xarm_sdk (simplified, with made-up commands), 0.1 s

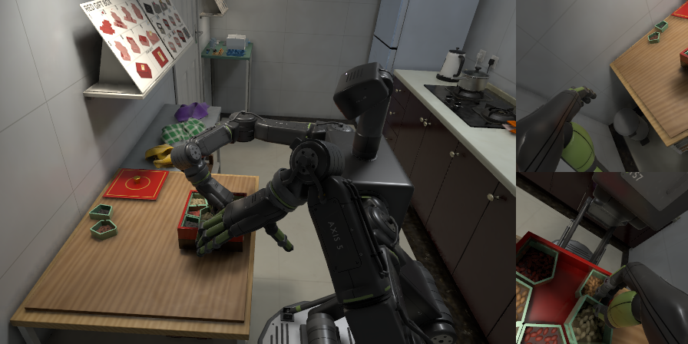R 402 -18 119, 11 -2 -99, -98 18 -11, 0, tips 15 40 124, 23 53 125, 6 53 125, -10 43 56, -22 42 50. L 302 330 342, -1 1 -100, -100 0 1, 96, tips 15 30 113, 21 -123 113, 4 -124 114, -12 -124 110, -29 -119 91. Base. Camera 282 786 798, 1 -84 -54, -100 -4 4
right.set_servo_cartesian([402.4, -17.9, 118.8, -173.8, 0.0, -100.5])
right.set_gripper_position(0)
right.move_thumb(14.9, 39.9, 124.2)
right.move_index(23.3, 53.0, 125.3)
right.move_middle(6.4, 53.4, 124.8)
right.move_ring(-9.9, 43.2, 55.5)
right.move_little(-21.8, 41.8, 50.4)
left.set_servo_cartesian([302.0, 329.8, 342.5, 179.4, 0.5, -90.0])
left.set_gripper_position(850)
left.move_thumb(15.1, 30.1, 112.9)
left.move_index(21.1, -123.1, 112.8)
left.move_middle(4.0, -123.5, 113.9)
left.move_ring(-12.3, -123.8, 110.5)
left.move_little(-28.7, -118.8, 90.6)
base.move(0.0, 0.0, 0.0)

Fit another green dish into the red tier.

right.set_servo_cartesian([402.6, -17.3, 114.6, -173.8, 0.0, -100.5])
right.move_thumb(16.6, 54.1, 118.2)
right.move_index(21.6, 45.5, 122.4)
right.move_middle(5.8, 46.7, 121.4)
right.move_ring(-10.3, 42.6, 55.7)
right.move_little(-21.1, 41.0, 51.0)
left.set_servo_cartesian([301.9, 329.7, 342.5, 179.4, 0.5, -90.0])
left.move_thumb(15.2, 30.3, 112.8)
left.move_index(21.5, -123.0, 113.0)
left.move_middle(3.9, -123.4, 114.5)
left.move_ring(-12.8, -124.3, 110.8)
left.move_little(-29.0, -120.3, 89.8)
base.move(0.0, -0.1, 0.0)
